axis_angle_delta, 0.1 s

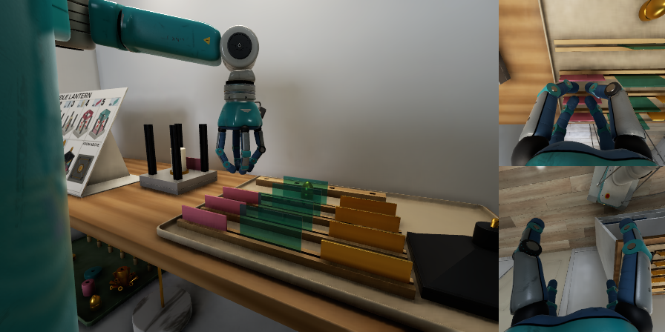R 354 -246 1051, 0 0 -100, 50 86 0, 126, tips 0 -73 123, 72 0 123, 0 72 123, -72 0 123. L 398 427 888, 0 0 -100, 92 -39 0, 18, tips 0 16 123, 15 0 123, 0 -16 123, -15 0 123. Base. Head 51 12. Camera 136 73 985, 61 76 -21, 78 -63 0

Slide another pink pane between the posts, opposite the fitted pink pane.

right position: 0.0 0.0 0.0
left position: 0.0 0.0 -0.4; gripper: 1.8; thumb: 0.0 0.0 0.0; index: 0.0 0.0 0.0; middle: 0.0 0.0 0.0; ring: 0.0 0.0 0.0
base: 0.0 0.0 0.0
